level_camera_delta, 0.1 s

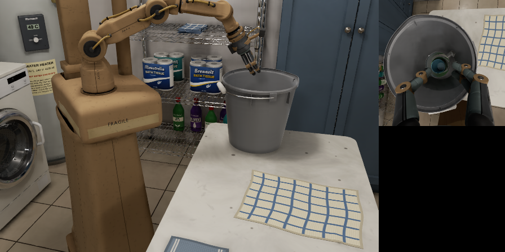R 226 370 1204, 53 85 5, -11 13 -99, 35, tips 0 -25 122, 10 25 123, -10 24 124. Camera 693, 0 44 90, 100 1 0

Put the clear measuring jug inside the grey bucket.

R495482498501500500499t500499500i500500500m500500499
